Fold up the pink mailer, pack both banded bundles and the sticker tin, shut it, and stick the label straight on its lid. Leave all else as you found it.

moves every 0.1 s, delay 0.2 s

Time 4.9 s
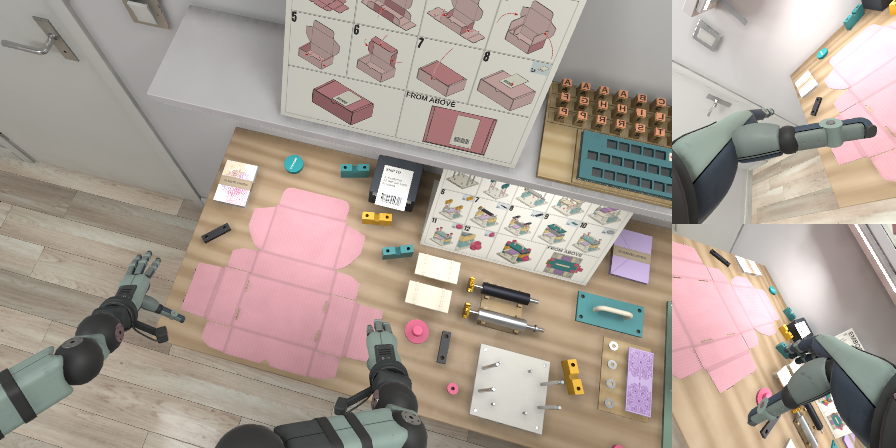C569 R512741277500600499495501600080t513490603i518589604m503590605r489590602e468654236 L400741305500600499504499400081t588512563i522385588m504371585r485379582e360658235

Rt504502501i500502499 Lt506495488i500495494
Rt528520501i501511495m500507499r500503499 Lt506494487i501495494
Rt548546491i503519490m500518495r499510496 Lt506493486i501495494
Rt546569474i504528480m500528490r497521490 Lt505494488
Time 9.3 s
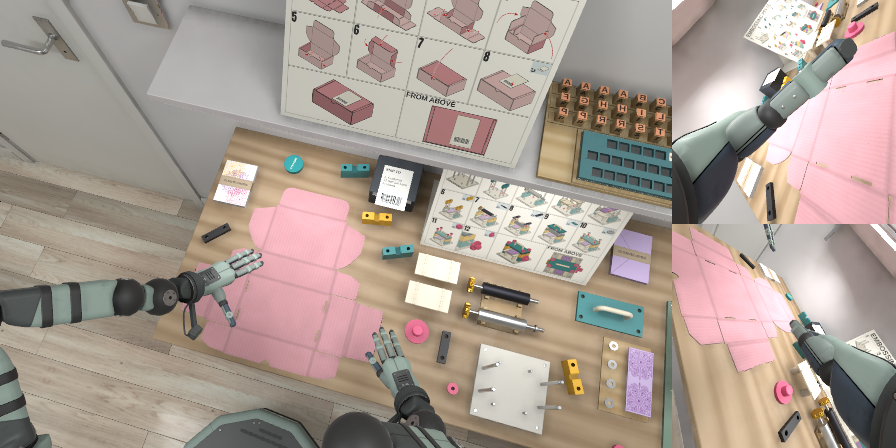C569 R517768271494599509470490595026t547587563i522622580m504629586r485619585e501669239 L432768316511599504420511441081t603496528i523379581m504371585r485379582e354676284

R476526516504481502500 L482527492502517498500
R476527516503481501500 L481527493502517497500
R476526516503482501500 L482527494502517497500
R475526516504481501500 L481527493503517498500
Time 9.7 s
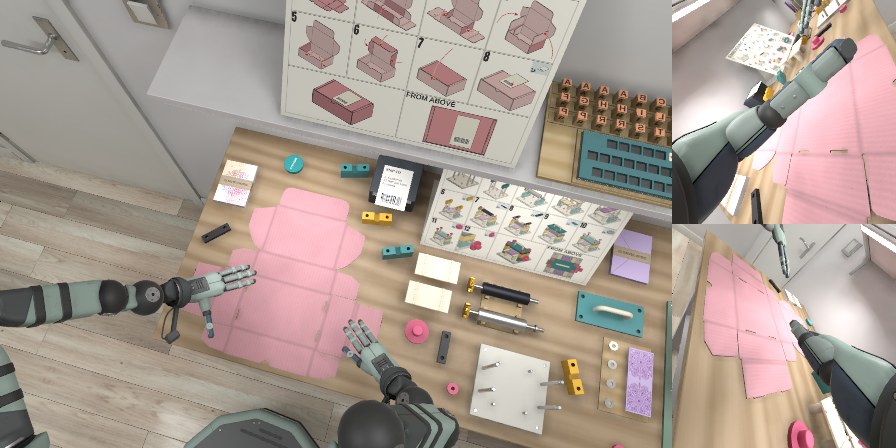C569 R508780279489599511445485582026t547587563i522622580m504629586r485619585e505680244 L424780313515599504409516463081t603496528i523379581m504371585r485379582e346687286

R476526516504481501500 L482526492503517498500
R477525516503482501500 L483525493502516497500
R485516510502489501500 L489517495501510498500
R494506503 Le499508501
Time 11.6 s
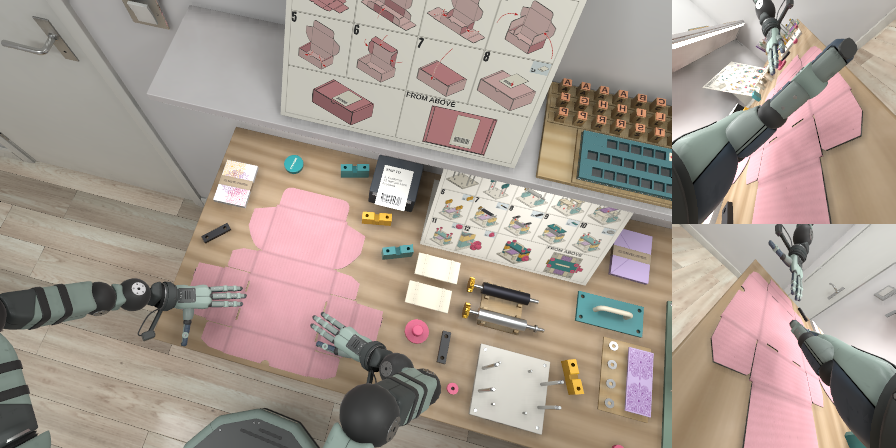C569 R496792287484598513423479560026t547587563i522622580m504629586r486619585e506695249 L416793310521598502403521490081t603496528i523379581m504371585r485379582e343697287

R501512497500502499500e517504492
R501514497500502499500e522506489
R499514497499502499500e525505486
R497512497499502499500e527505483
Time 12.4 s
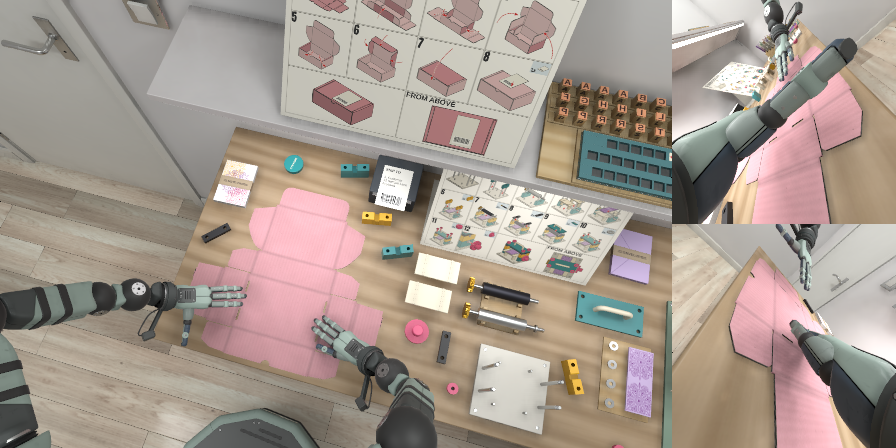C569 R495801286486598512425482564026t547587563i522622581m504629586r486619585e524698237 L416793310521598502403521490081t603496528i523379581m504371585r485379582e343697287

R499485502500498501500e524504473
R501482501500498501500r500499500e521504474
R502480501501498501500r500502497e518504476
R503481500501498501500e514503479
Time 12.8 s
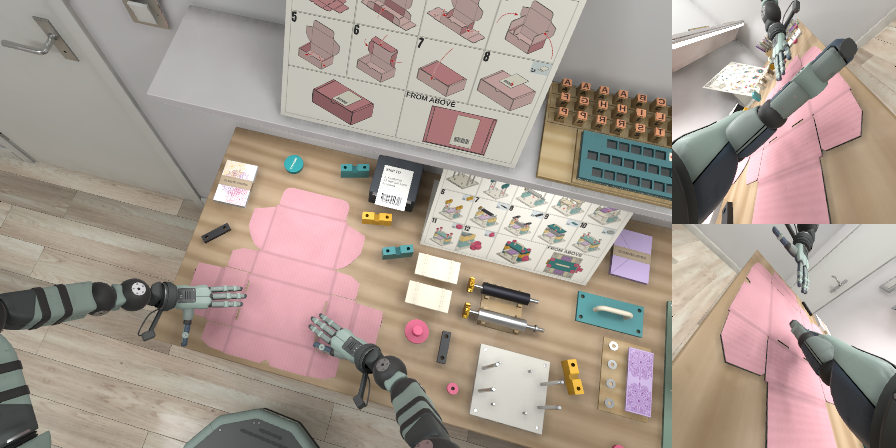C569 R494796287485598511425481563026t547587563i522622581m504629586r486619585e534699225 L416793310521598502403521490081t603496528i523379581m504371585r485379582e343697287

R504484499501498500500e510503484
R503488499501499500500e506502490
R502493499501499500500e503501495
hold
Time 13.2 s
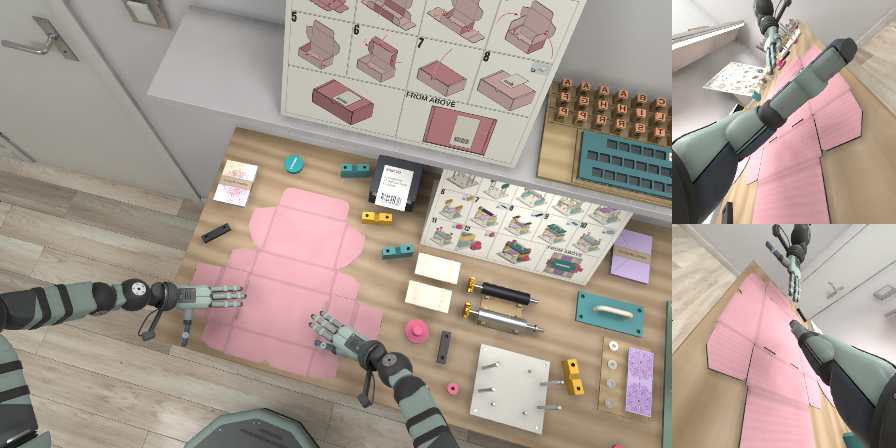C569 R496789287484598512423480561026t547587563i522622581m504629586r486619586e539700218 L416793310521598502403521490081t603496528i523379581m504371585r485379582e343697287

hold
hold
hold
hold
R500515500 L499513499
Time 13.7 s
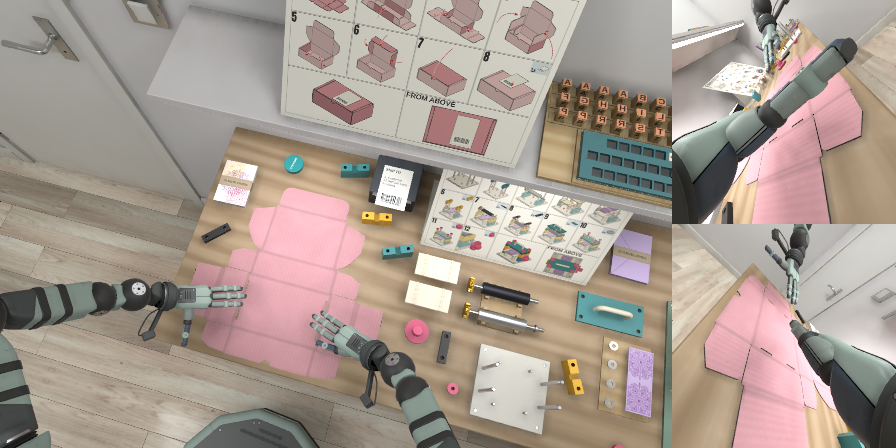C569 R496788287484598513423479560026t547587563i522622581m504629586r486619585e539700217 L416793310521598502403521490081t603496528i523379581m504371585r485379582e343697287

R501531500 L498527499
R501537500 L498531499
R501533501 L499525499
R500527500 L499521499
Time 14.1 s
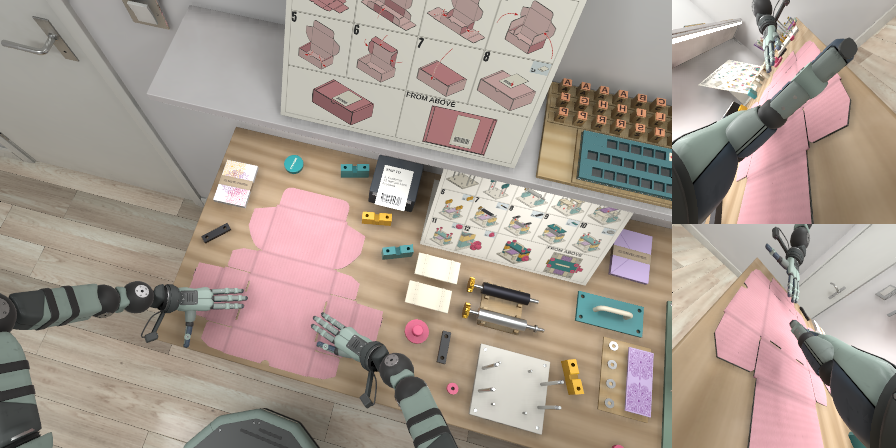C569 R497798287484598512423479560026t547587563i522622581m504629586r486619585e538707221 L416802310521598502403521490081t603496528i523379581m504371585r485379582e345703289

R500521498 L500517499
R500513498 L499512498i500499498m500502503
Ri501500500m500499501r499500499 Li500497495m499506507r500502503
Ri501499501r500497503 Li501496493m500510511r501505506
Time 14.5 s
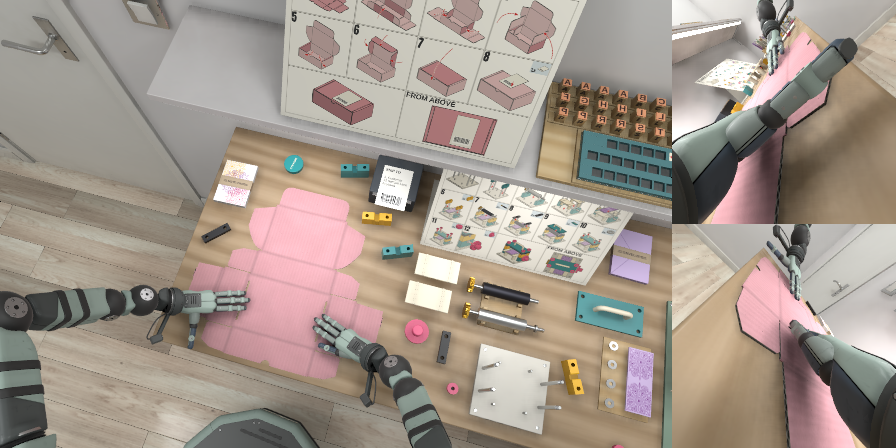C569 R497806288483597515423477560027t547587563i522622580m504631582r485622581e536713223 L416807310523597503403524490081t603496528i522377578m503367581r485376579e347709290

R500506498497500499500m500497504r500499500 Li502496493m501509510r502507509
Rm500496505r500497503 Li503496493m501512513r502510511
Ri501498501m500495505r499499500 Li501500500m501514514r502511512
Rm500496505r500496503 L498506498i499502503r501508508
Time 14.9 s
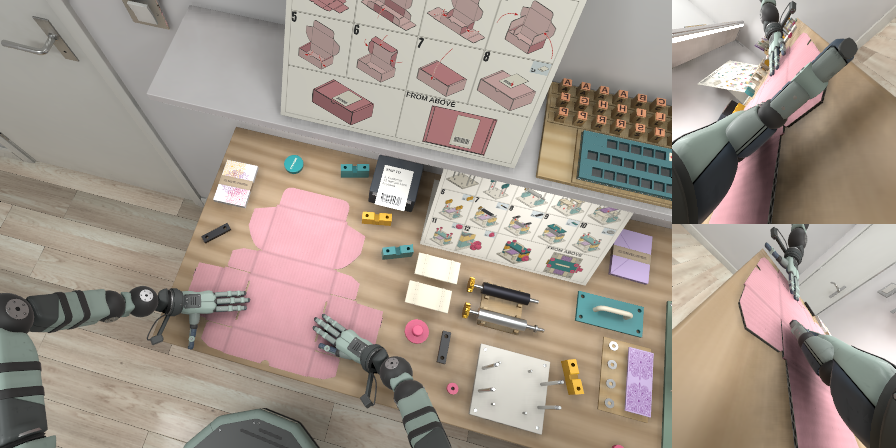C569 R497806288481597516423476560027t547587563i522622580m504632582r485623581e536714222 L416807310525597504404525490081t603496528i524374575m504369582r485377581e347710289

R500506496m500495506r499499500 L497506496i499503505m500514514r501505505
R495506486i501498501r500496502 L491507486i499502503m500514513r500500499
R489506474i501499500m500494506r500499499 L485507474i500501501
R485506466i501498501r501497500e507496489 L481507467i500501501m503514513e486496493
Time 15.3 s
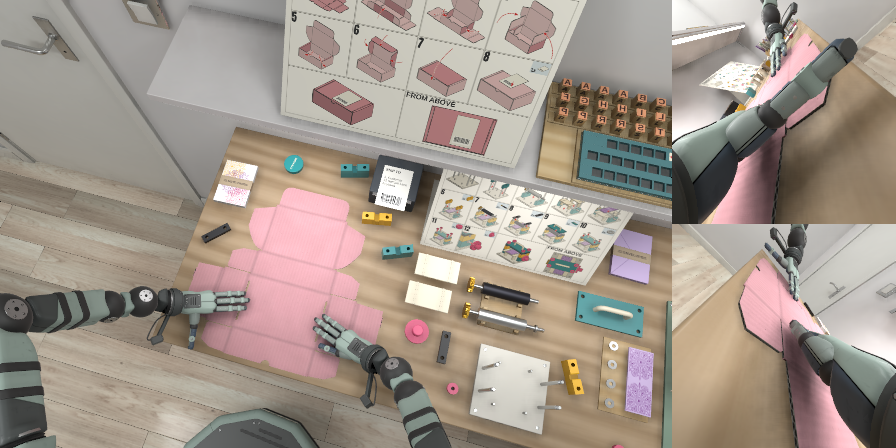C569 R496806287481597516424475560027t547587563i522621581m502631583r484623581e537714222 L416807309525597504404525490081t603496528i523377579m502370584r485378582e346709289

R484505463i502498500m502493507r501499499 L481506465m506514513r501502501e486498493
R485505464m502494507r501498500 L481507465i499503502m508514513r501502503e486498493
R485505465i503499499m503492509r501499501e501495498 L481507466i499504503m510514513r501503504e487498493
R485505466i502498500e505499490 L481507466i499505505m511514513r501504505e488497492
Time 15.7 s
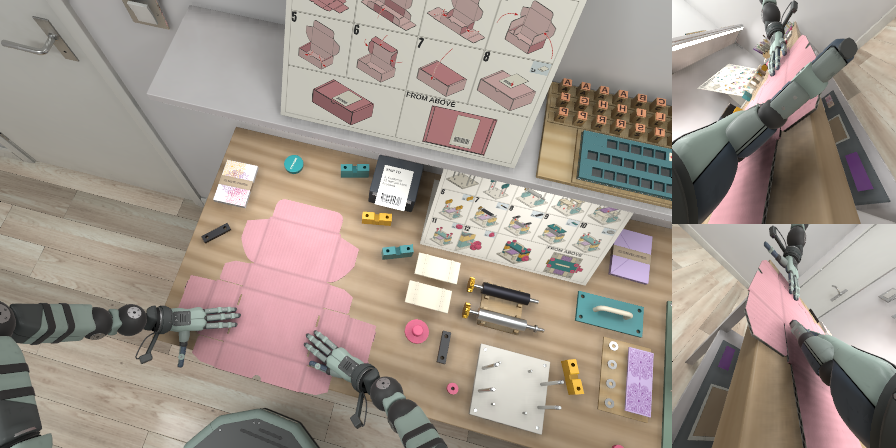C569 R489807274481597515424476560027t547587563i522622579m501631582r485622579e540712216 L409807296525597504404525489081t603496528i523378580m502370584r485378580e338708285

R486504468i501498501m504491510r501499502 L482507468i499505506m511513512r501504506e488500492
R491504477r501499503 L487507478i500505506m509513512r500505506
Ri500498502m505492509r501498503 Li501505506m505513512
Ri500498503m505492510r501498503 Li501505506m500512512r499505505
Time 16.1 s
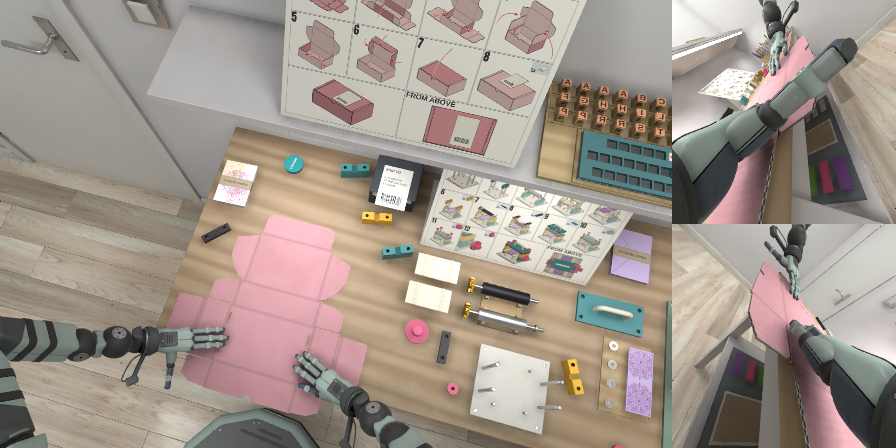C569 R484807264482597515424476560026t547587563i524621578m501631582r485622579e543712211 L404807286525597504404525489081t603496528i522380581m508370584r486378582e332708281

Rm506491510r501498503 L496508495i502505506m496512512
R500502496i499498504m506490511r501498504 L496505495i502505506m493511512r499503503
R500490497m506489512 L496493497i503504505m491512512r499502502
R501476498m506489511r500497504 L498479500i504504504m492513511r501501500
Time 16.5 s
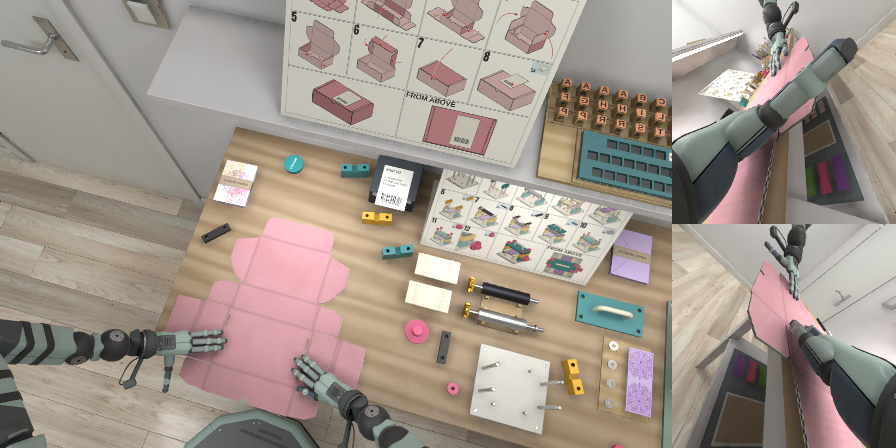C569 R484806264481597515424476560026t547587563i524620580m502631583r485622580e543712210 L404806285525597503404526489081t603496528i522380582m505371585r484379583e331708281

R504467504i499499502r500499501 L502469506i503501500m494505504r501499498
R505466508499500499500m499500499r499501499 L505467509500501503500i499496495m500496495
R504478505i500501500m496506494 L504477507m505491491r500498498
R502492501i500502499m496508492 Li498495494m506493493
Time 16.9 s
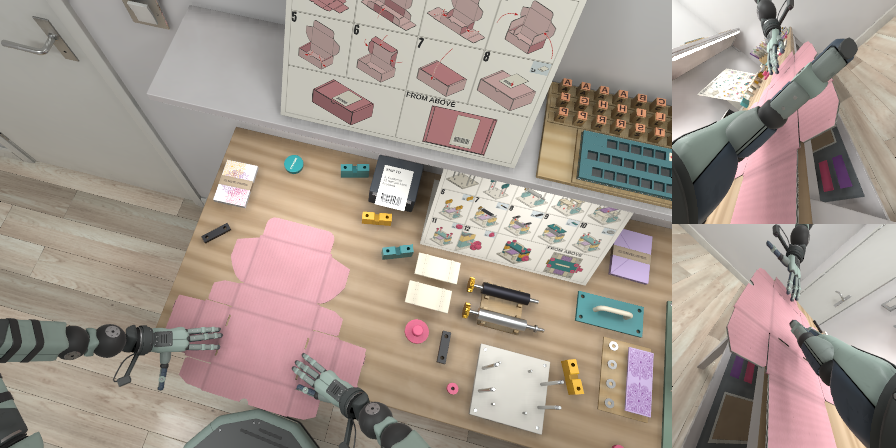C569 R485795265483598513423478560020t547587563i522619583m508620594r486620583e544703207 L404796288521598502403521490081t603496528i525384587m497379593r485380583e329698279

Li499495494r500499500
Lm502498498
Lm501499499
hold
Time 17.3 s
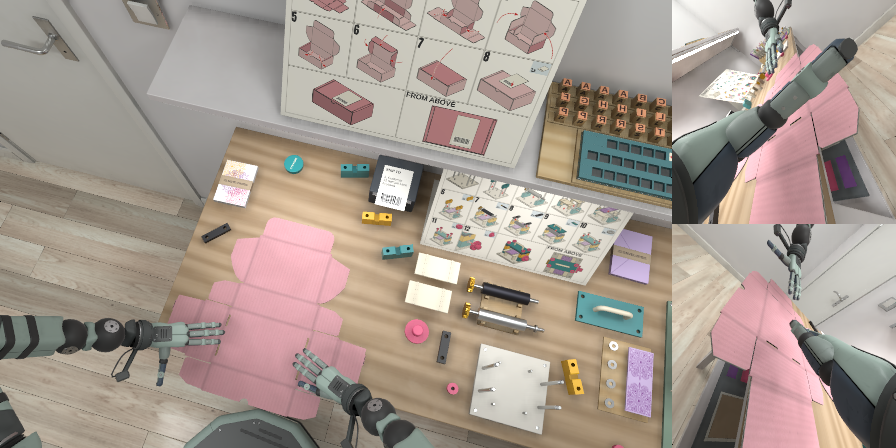C569 R486793266483598513423479561025t547587563i523621581m504628586r485622582e544701207 L405794289520598502403520490081t603496528i523380582m503372586r485378581e330696278

R499503499 L500503499
R499517499 L500517499
R499532499 L500532500
R499535500 L500535500
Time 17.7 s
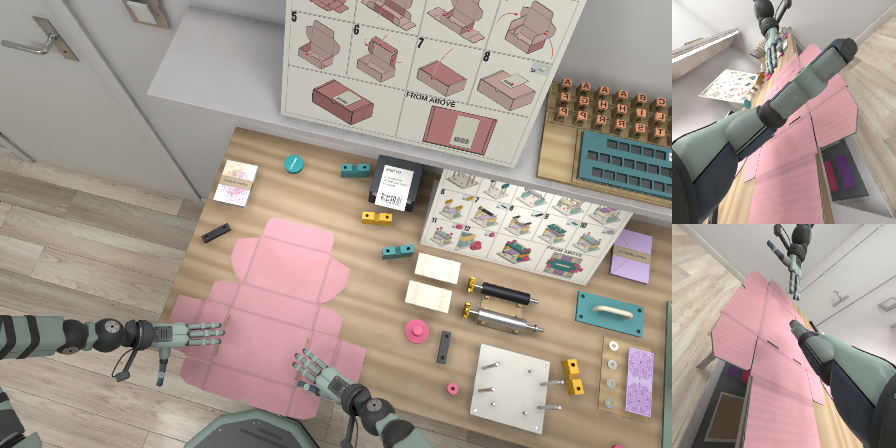C569 R486796265483598513423479560025t547587563i523621582m504628586r485622582e543703208 L405797288520598502403520490081t603496528i523379581m503372586r485378582e331698280

R500528500 L500528499
R500516499 L499515498500500499500
Ri500498502m500499502 L498508498i500498497m500504505r500500499
R500505498i500497503m500498502 L499506499i501497495m501506508r501500499
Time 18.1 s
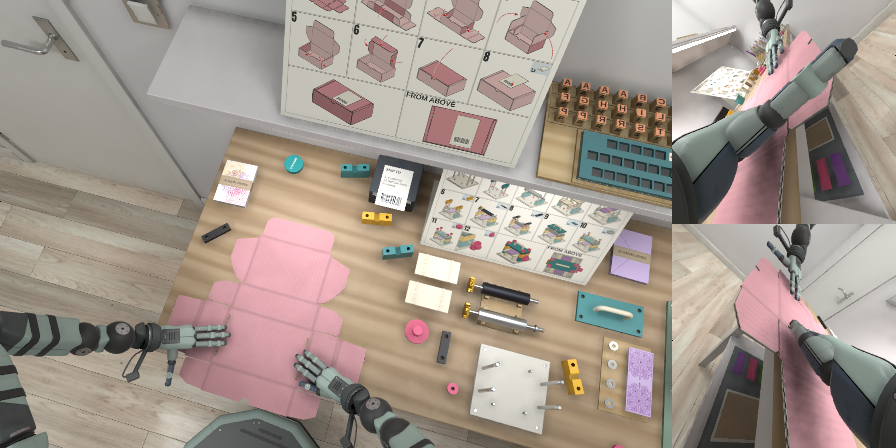C569 R485806266482597514423477560027t547587563i522622580m504631582r485623580e542711213 L405807289523597503403523490081t603496528i522377579m503368581r484376579e334707283

Ri500497502m500497504 Li502496493m502506508
Rm500495506r501497503 Lm503507509r502504505
R501504498i501497503m500496505r501497504 Li503496493m503510512r503508509
R500505497i501499501m500495506 L498503497i501499499m503513514r502509511
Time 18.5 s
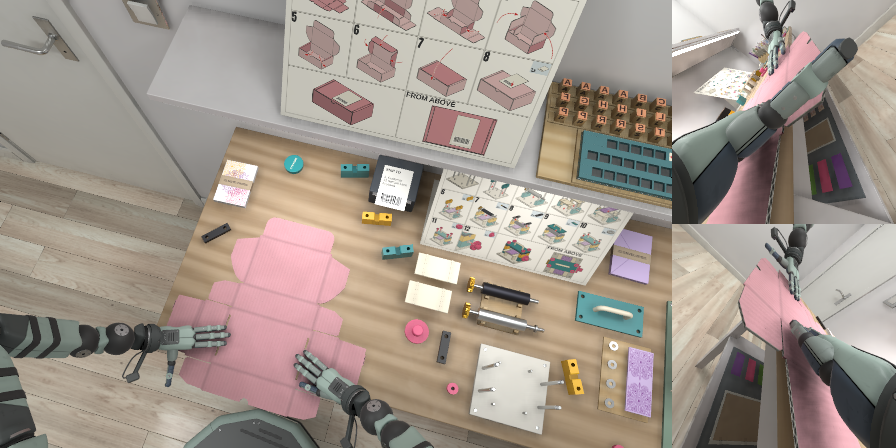C569 R485807266481597515424476560027t547587563i522622579m503632581r485624579e542711212 L405808289524597503403524490081t603496528i523375575m504367580r485375577e334708283

R498505493i501499502m500495506 L495503491499500504500i499502503m502513514r502509510
R496504489498498497500r501496505e501501498 L492505484499499504500i498504506m501513514r501508509
R496504489i501498503m501494507e501501498 L491506485i498504505m502514513r501509510
Ri501497504m502493508r502495506e499500502 Lm503513513r501510510
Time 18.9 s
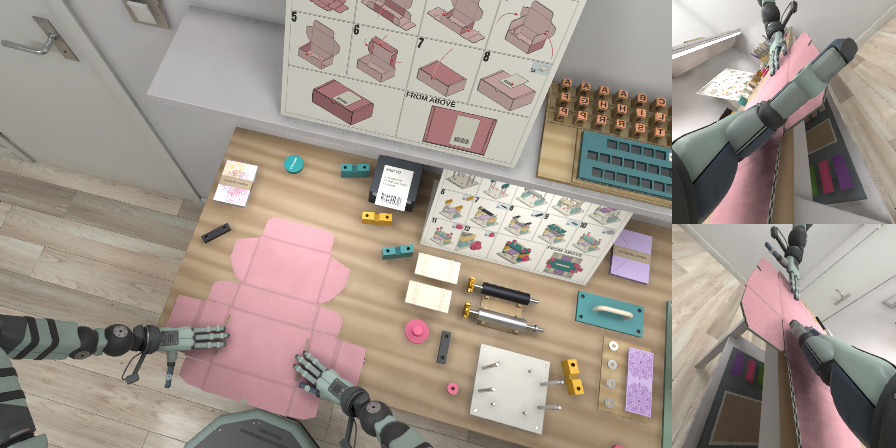C569 R485807265481597515424476560028t547587563i522623578m502632581r484624579e542712211 L404807287525597504404525489081t603496528i523376578m503369583r485378581e333708282

R499504495497499498500i501496505m503493508r502495506 Li500498498m505511511
Ri501496505m503493508r502495506 Li500495494m506511511r502503503
Ri501495505m504493508r502495506 Lm507511510r502501501
R499504496m504493509r502494506 L497505497i500498496m507510510r503500499
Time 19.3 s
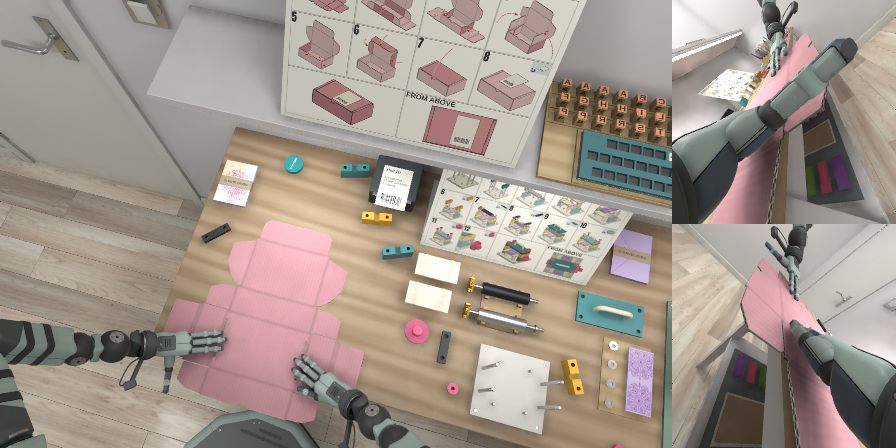C569 R484807264481597515423476559027t547587563i523622580m502631582r484623580e543712211 L404807285525597504404525489081t603496528i523378579m503370585r485379583e332708281

R492497497497500497500i500495505m504492509 L507492504498503503500i500503504m507510510r502499498
R485490498m504491509r502495505 L514481514499506501500i500504505m507511510e510484506
R481486498m503493507 L508482528498506499500m504509508r500500499e507486504
R481485497498500498500i500502499m502494505r501501500 L494490540497505498500i500502502m497498498r499501501
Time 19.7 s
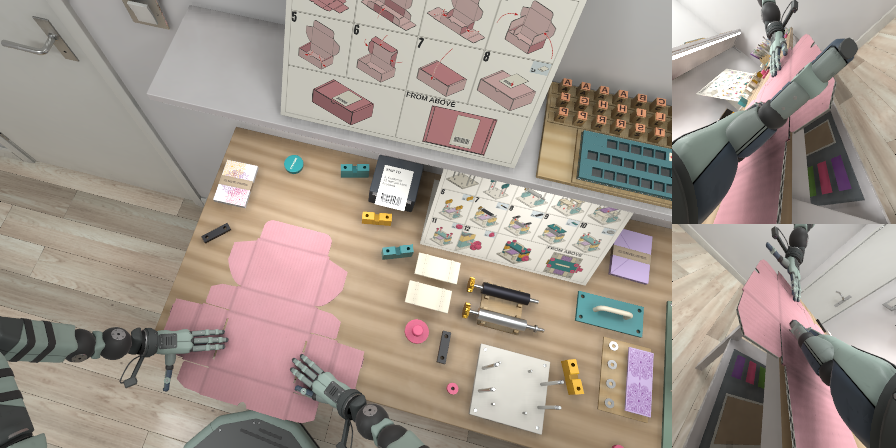C569 R481804264482597514424477560022t547587563i523617584m504626588r486618585e542711211 L407803288525597502403525492081t603496528i522378579m509378592r487378581e333705282

R481488492i500503497m500501500r499503497 L484497547497504497500i500501501m494493493
R482493486499499499500i500503497m498505495r499503496 L480500548497504497500m494492492r499500501
R484497480499499499500i500502497m498506494r499501498 L479502548497503497500
R485499477499499499500i500502497m498503497r500499500 L480502549497503496500m499497497
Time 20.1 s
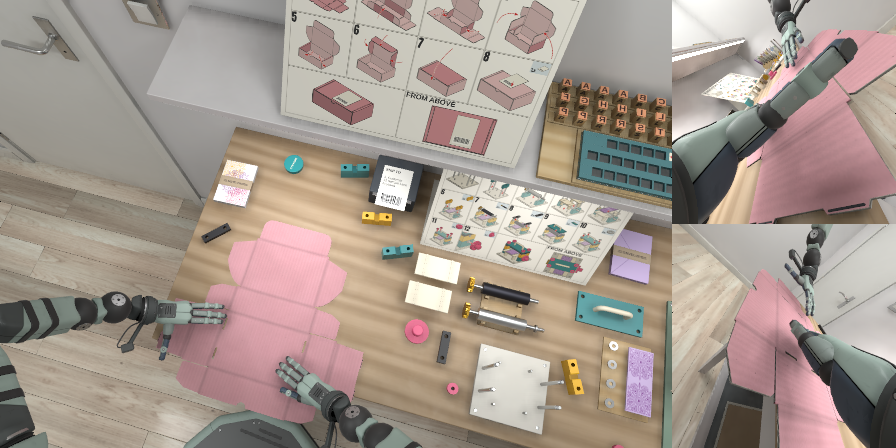C569 R473800261484598512423480560022t546587563i523619584m506625590r486619585e542708213 L402801307529596496404529497081t603496528i522380581m505374588r486378581e336705284

R485500476i500502497m499503496r499503496 L482503549497503496500
R485500478500499499500 L484503547497503497500
R488500482m500503496 L491504538497502498500
R491500487499500499500m500503497r500503496 L499505526497500498500e518536501
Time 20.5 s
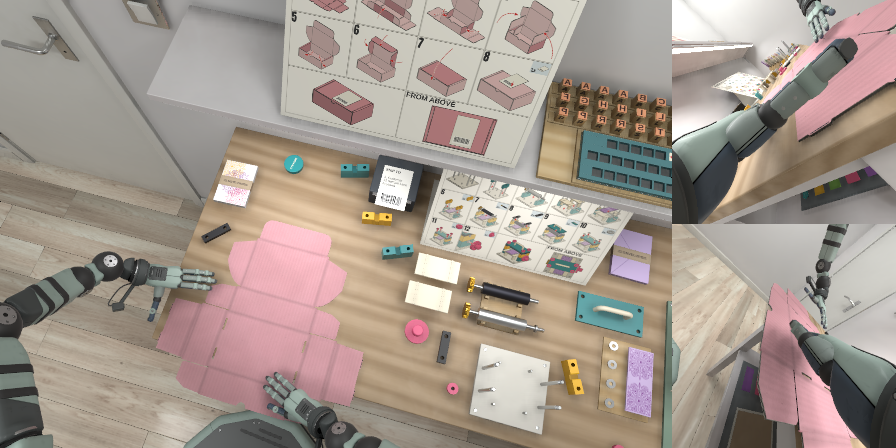C569 R467800252485598511422481560023t546587563i522619584m504627589r485619586e542710213 L395803328534594489406534500081t603496528i522380581m504371585r486378582e342719286

R493500488 L504505522497500498500e522534500
R493500489 L505505521497500499500
R495503491m500502497 L505504516497499499500
R497510495m500501499 L503502507498499499500
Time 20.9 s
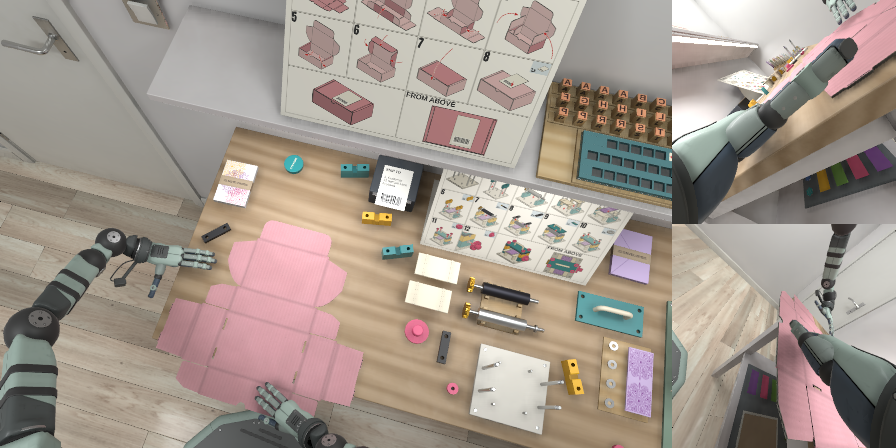C569 R463800247486598510422483560024t546587563i522618584m504629586r486619585e542711213 L396805338536592484407536499081t603496528i522380581m504371585r486378582e351733287

R499515498
R499516498m500499501
R500512499
R500509499r500502497
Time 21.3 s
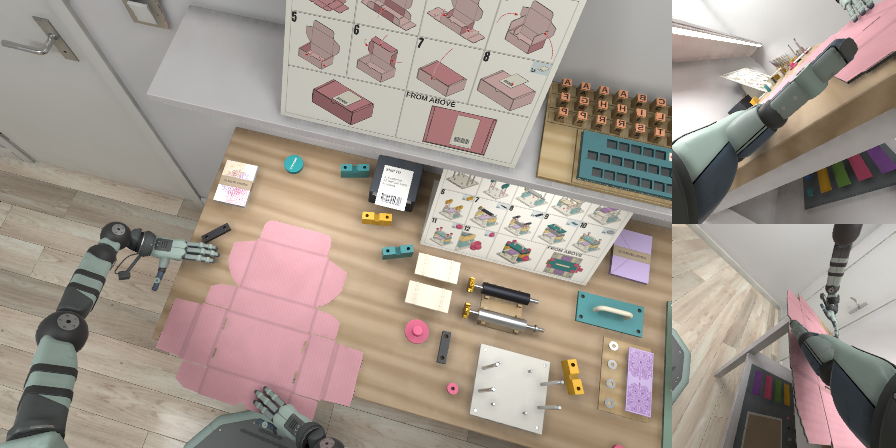C569 R462805246486598511422482560025t546587563i522618584m504630585r485620584e541716214 L397806340537591482407537497081t603496528i522380581m504371585r486378582e357738286

R500505500 L508499497
L523499493500501499500
Rr500501497 L535499489499503499500
Rr499501497 L540499488499503499500
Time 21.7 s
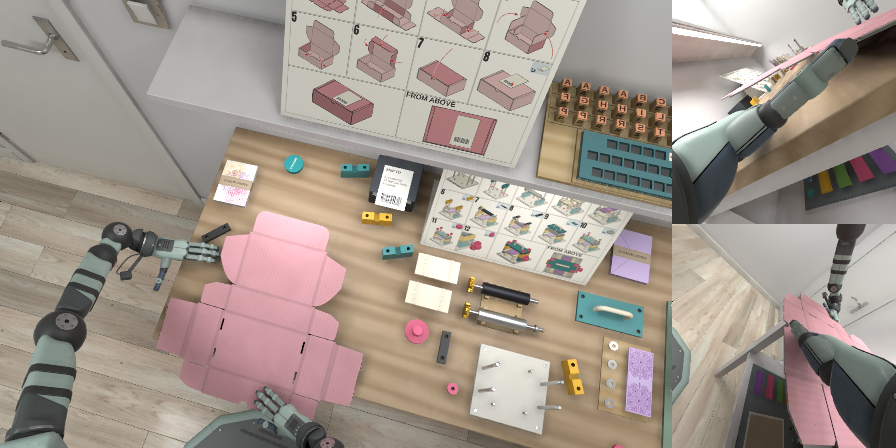C569 R462807246486598511422482560024t546587563i522619584m504629586r486621583e540718215 L401806339537591482407537498081t603496528i522380581m504371585r486378582e357737287

Rr499501496 L540499488499503499500
L540499488500503498500
R503494504501501501500i500500499 L533499490500502498500
R509481513502503503500r499501497 L518498494
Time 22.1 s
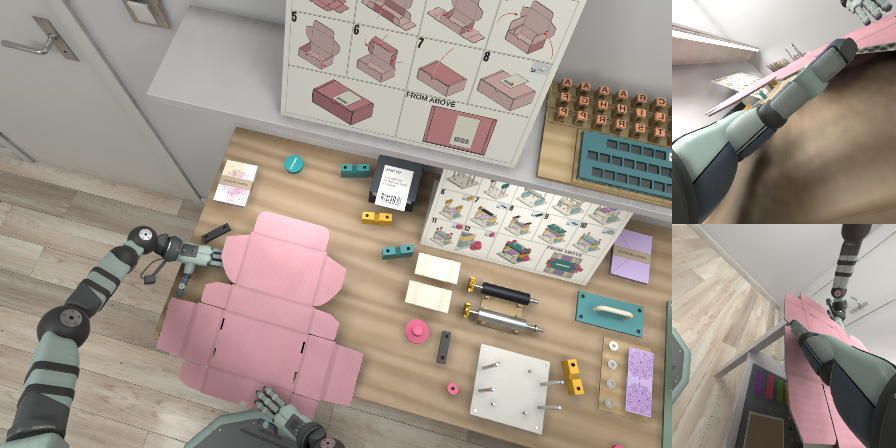C569 R462807246486598511422482560024t546587563i522619584m504629585r486622580e540718215 L418806334538590479408539501081t603496528i522380581m504371585r486378582e361735289

R516477524504505505500r500501500e507486486 L506498497500500499500
R521488535505507506500i500503496r500502500e505494490 L501498497500500498500
R520504535504507505500e499506500 L501498497i500501501
R514518526503505504500r500498503 L501498498500500499500i500502503
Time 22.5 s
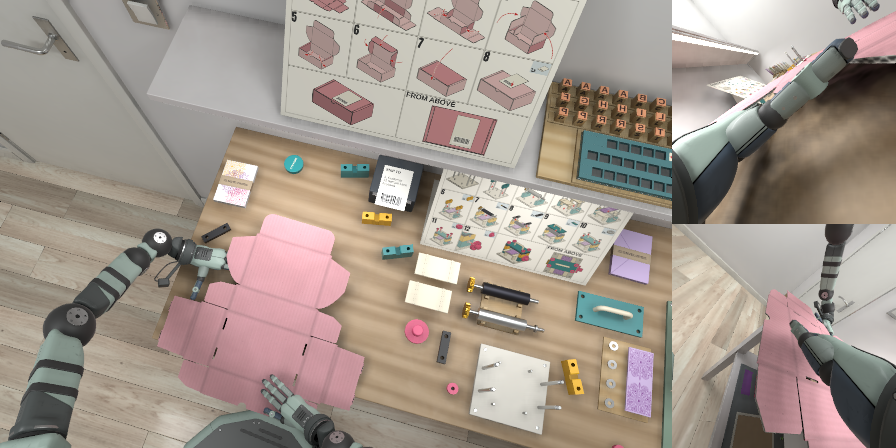C569 R468801256481597517427474564023t546587563i522617586m504629585r485624579e543713210 L423806333540589478409541502081t603496528i522380581m504371585r486378582e363735289

R507523514 L501498498500500499500
R503520505502501501500 L501499497i500502503
R502514501 L504490494500501498500i500499499
R501511500i499500499r499498503 L508475489500503497500i501497496
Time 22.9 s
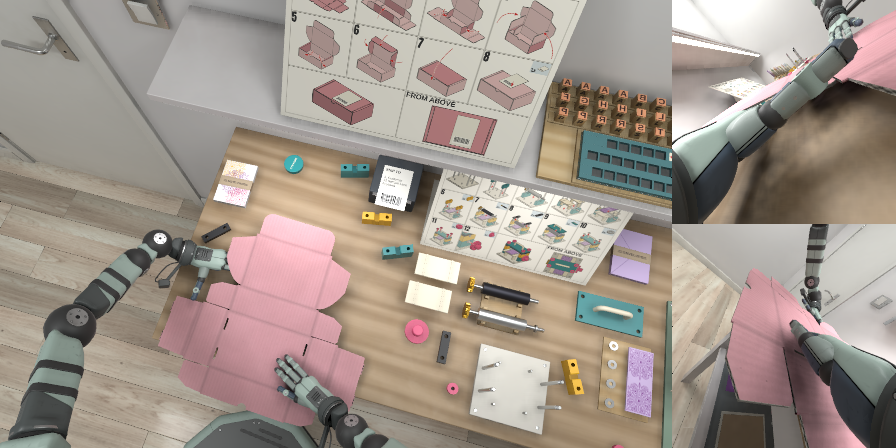C569 R472807263476595522431467565026t546587563i523620582m505632582r486624578e541719212 L423806332541589478409542502081t603496528i522382584m504371585r486378582e363735289

Ri499497503m498496505r499495506 L507465483498505497500i501494493
Ri499499500m497496505r498493508 L500466475494508499500i502494491
R501508499i498497503r497491511 L494474469490510502500i503495492
Ri498499500m496493509r497490512 L491483466487510504500i504497494
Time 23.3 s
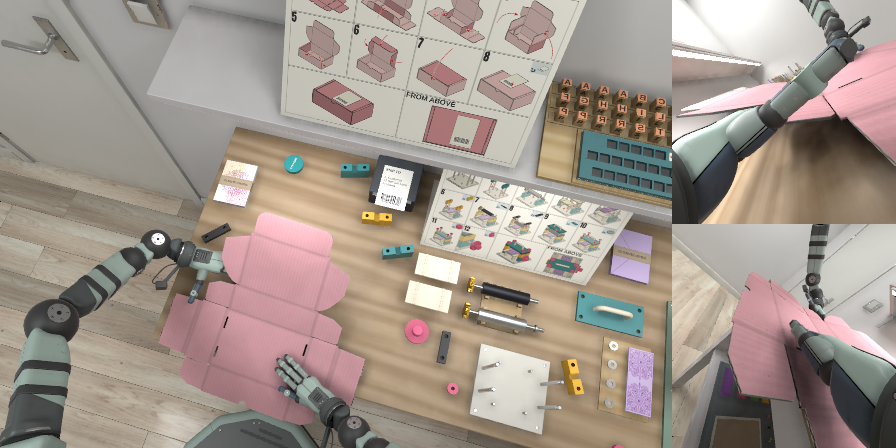C569 R472808264474593526432464564028t546587563i524621581m506634579r487628573e541721212 L425794325542586472411545506081t603496528i521378579m504371585r486378582e356724291

Ri498497502m496492510r496489514 L490492465486508505500i505501500
Ri498499499m495491511r496489514 L490499467485504506500i505505506
Ri498496502m495492509r496489513 L491506468485502507500i505505507
R502508499i498499499m495492509r496489512 L491512469485502507500i504505506
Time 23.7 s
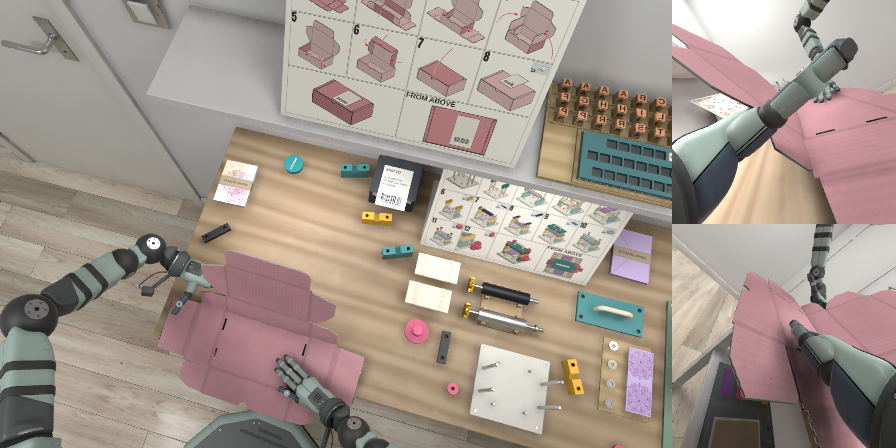C569 R472808264475593526432464563027t546587563i523621581m505632582r486625577e541721212 L421789311532581451409540506081t603496528i523377577m504371585r486378582e352718290

R502507499495502497500i498498499m496491509r497490510 L491516470488503507500i504505506
Rm496491509 L491520471492503506500i502505506
L493518477496503505500i499505506
Ri500500501 L496511488i495504506
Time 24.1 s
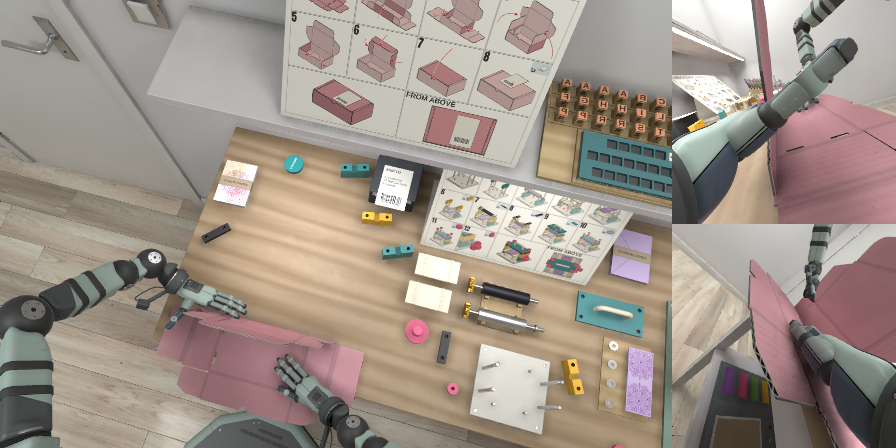C569 R472808264475594525432465564025t546587563i522620579m504630584r485622582e541721212 L416795298523573436405532502081t603496528i526379580m504371585r486378582e351719290

R503507498i500500502 Li492505506
Ri500500502m496491509r498492508 Li490504505
Ri500500502 L502499509503500500500i491505504
Ri501499502 L507495526510500498500i495502502
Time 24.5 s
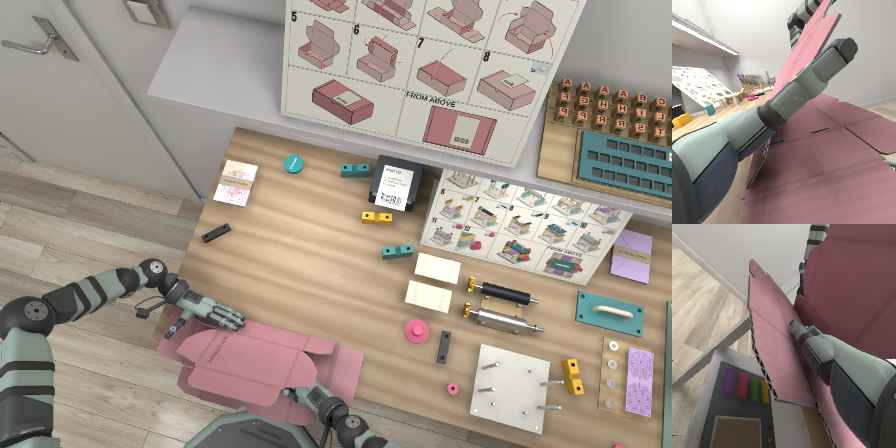C569 R472808264475594525432465564025t546587563i521620580m504630585r485622582e541721212 L415798295520573435405530503081t603496528i520380583m504371585r486378582e351719290

Ri501499502 L511494538515500496500i502497496
Rm496491510 L511497538518500496500i510496494
Ri501499502m496490510 L509503533518500496500i513496494
Ri501500501 L508505529519500496500i513496494
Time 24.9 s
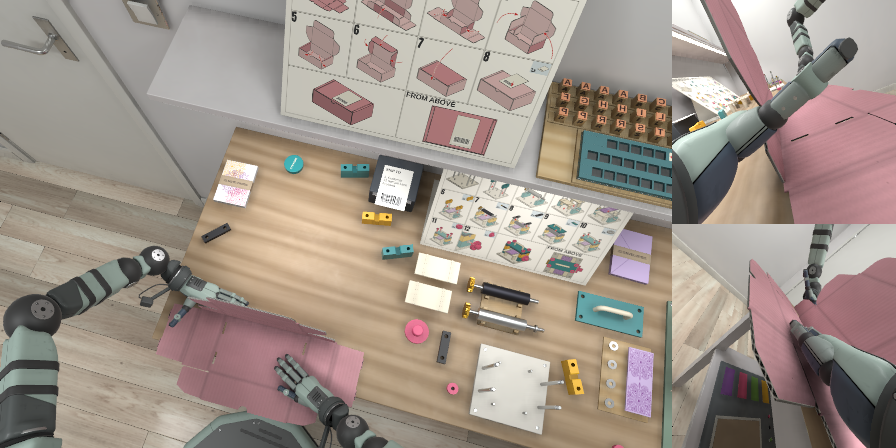C569 R472808264475594525432465564026t546587563i522621580m504630585r485622582e541721212 L419797308524582449406533509081t603496528i518380582m504371585r486378582e355720291

Ri501499502 L506508526519499497500i508496494
Ri501498502 L504508524519498498500i500496494
Rr499492507 L503509523518497498500i494500500e501503500
L504509522518497498500i493502502e501504500
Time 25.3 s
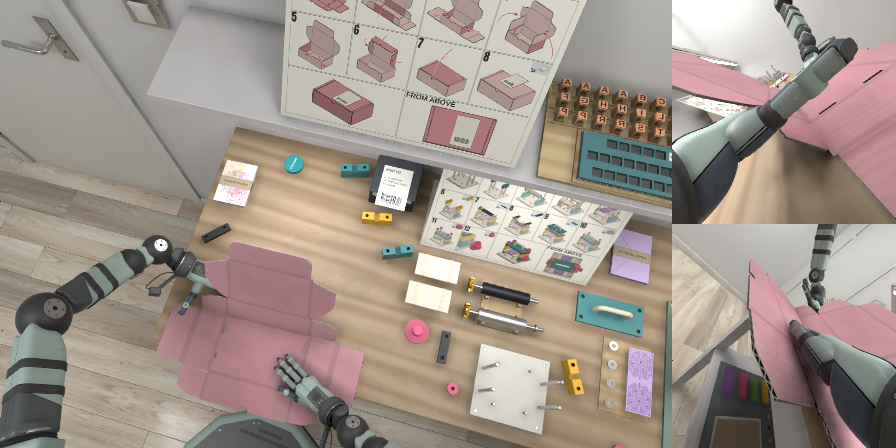C569 R472808264475594525432465564026t546587563i523621581m504629585r485621582e541721212 L422800320529592473408534517081t603496528i530376577m504371585r486378582e359720292

Ri500498502 L503509518515498499500e502504500
L502504509508499500500
Ri500498503r499492508 Li500498497
hold
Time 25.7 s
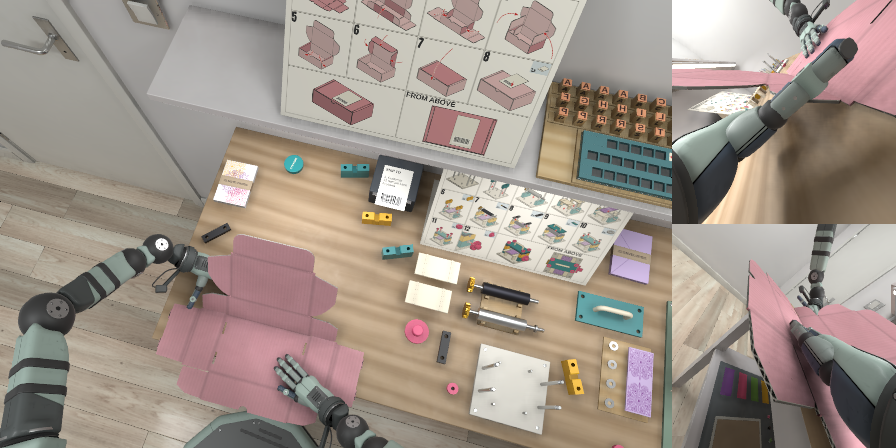C569 R472808264475594525432465564025t546587563i523620581m504629585r485621582e541721212 L423804328531595492408532521081t603497528i523380582m504371585r486378582e359722292

hold
Ri500498502r499493507
Rm496490509 L500500500
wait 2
Rr498494507
R503506497m496490510 L498499500
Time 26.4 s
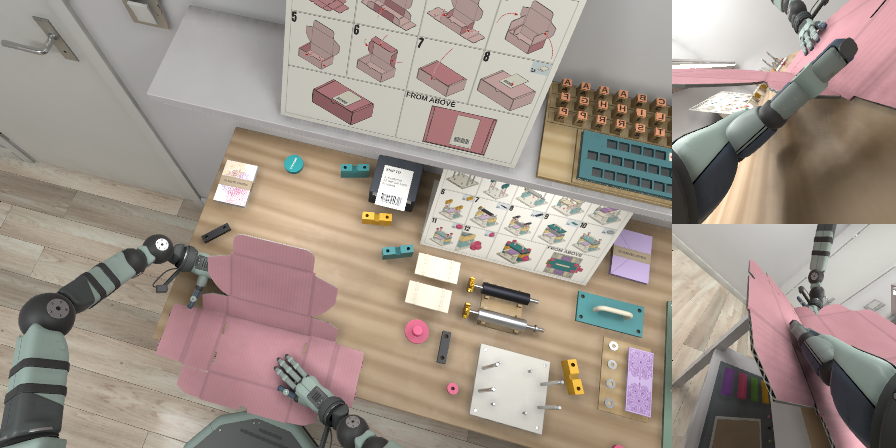C569 R472808264475594525432465564025t546587563i523621581m504629585r485621582e541721212 L423804328531595492408532521081t603497528i523380582m504371585r486378582e359722292

R503497495495500497500 L481499502500499500500
R502487493496498497500r499490509 L461499505501498501500
R496484487497497498500r500495504 L449499506501497501500
R489487482498496499500i500501499r501500499 L448497505500497501500
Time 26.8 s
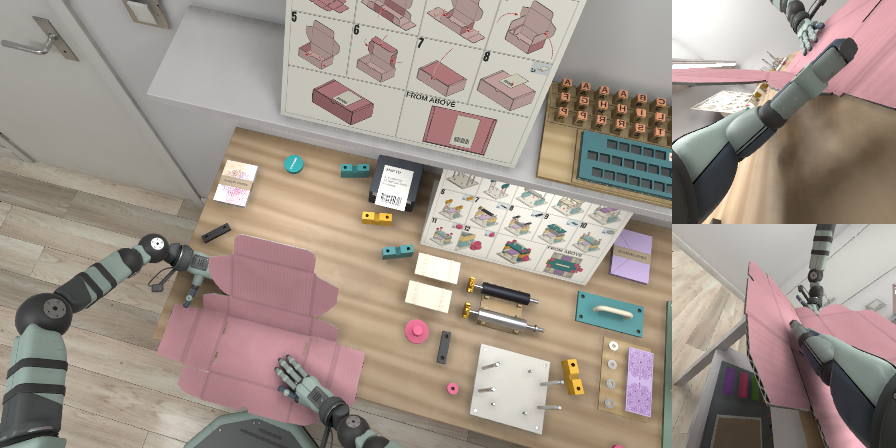C569 R473806263476594523430467564022t546587563i523619583m501624591r483617588e542718211 L415804330531595493407532520081t603497528i523380582m504371585r486378582e355721291

R484493479499496500500m502504496r501507493 L449498504500497502500
R481497478500496500500m503507494r501507493 L451498503500497502500
R479500477500496501500i500501499m503508493 L459497490500499502500
R479500477500496501500t500501500m502506494 L468496473501502502500
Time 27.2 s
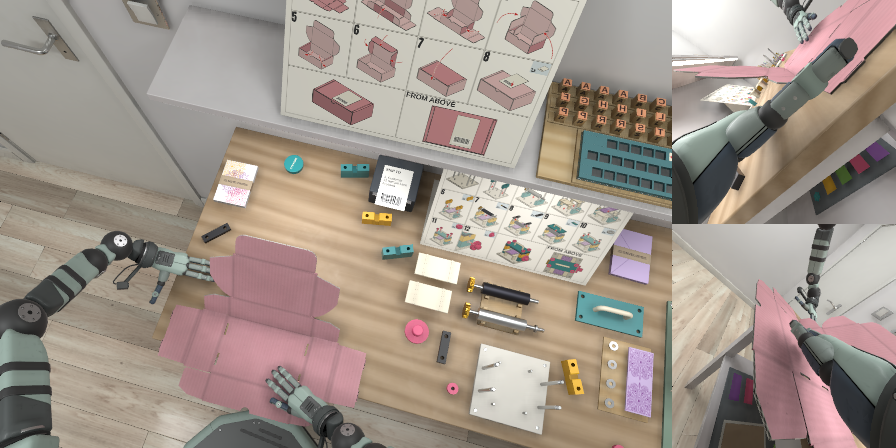C569 R466802255475595520427468560022t547587563i523620582m501623592r485619585e542717210 L394803333529595495406530516081t603497528i523380582m504371585r486378582e345720288

R479500476501496501500r500501499 L478493459501504502500
R480500476501496501500 L484493452500505503500e479467489
R480500477501496501500m501500500 L490494453500505503500
R480501478501495501500m500499500e496514502 L498496457500505502500
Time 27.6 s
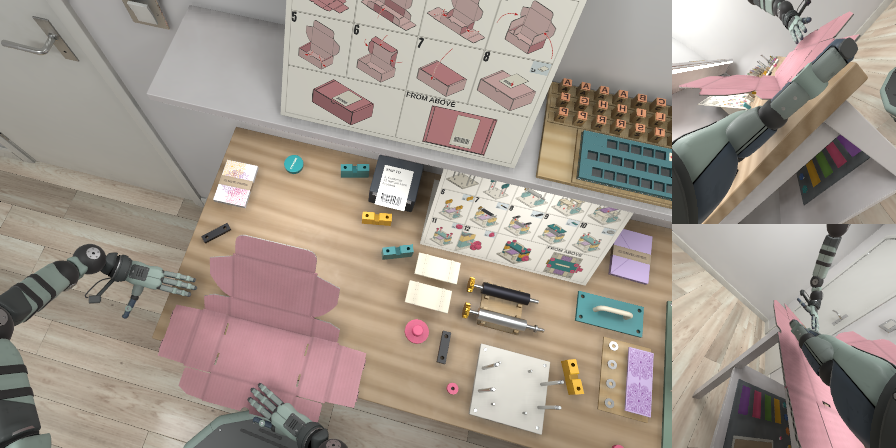C569 R457802246473594519424467555024t547587563i523621581m503627588r485621582e541721211 L382801318526596494406526520081t603497528i523379582m504371585r486378582e335708283

R478503479501495501500e494518503 L516499465500503502500
R478506481501495502500 L535502474
R478509484501494503500m500504495 L547504480
R479512486502494503500 L550505483
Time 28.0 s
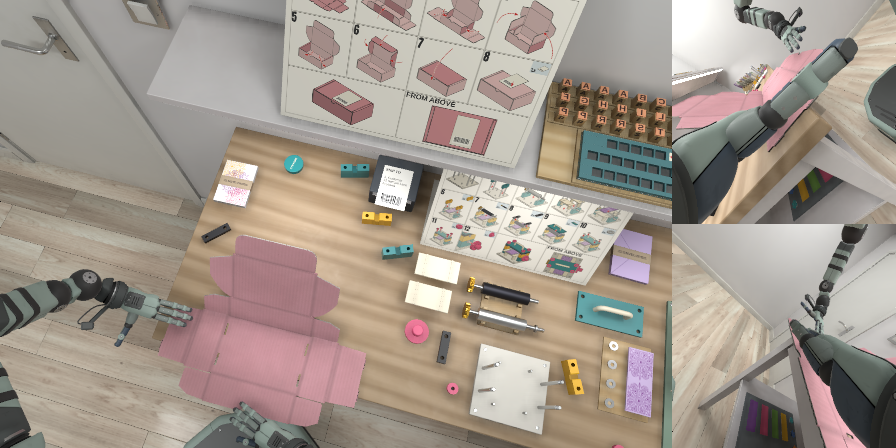C569 R447804237470594519420465549022t547587563i523621581m503624591r485622582e539728213 L388800303523597494406524524081t603497528i523379582m504371585r486378582e334701282

R480515491502495503500 L550506484
R483519496501497502500 L546507486
R487522502501498502500 L534512490
R490522508 L519515495
